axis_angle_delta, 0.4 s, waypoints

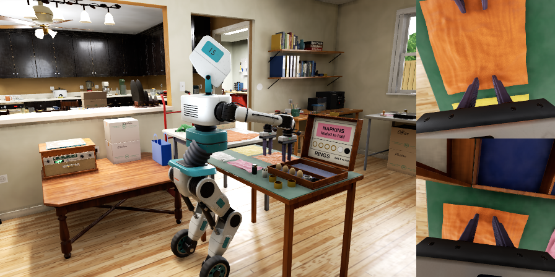R 552 -219 19, -1 0 -100, -100 5 1, 40. L 561 -30 19, 0 0 -100, -100 5 0, 40. Base. Camera -909 -1458 578, 54 81 -21, 83 -56 -2

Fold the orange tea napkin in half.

right position: 0.0 0.0 -0.7; rotation: -0.05 -0.98 -0.19 0.2
left position: 0.0 0.0 -0.7; rotation: 0.70 0.56 0.44 0.1
base: 0.0 0.0 0.0
